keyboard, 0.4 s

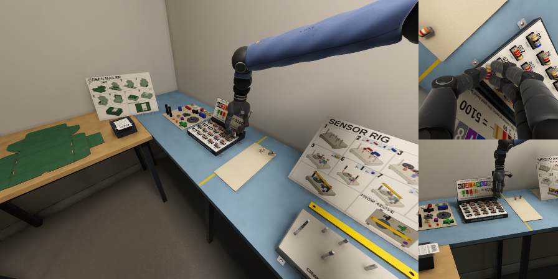R 141 447 637, -2 100 -2, -100 -2 4, 3, tips 0 -13 176, 15 13 178, -15 12 178. Camera 541, 0 62 78, 100 0 0

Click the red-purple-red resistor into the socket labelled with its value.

> a79 f1 w68 q24 j1 x3
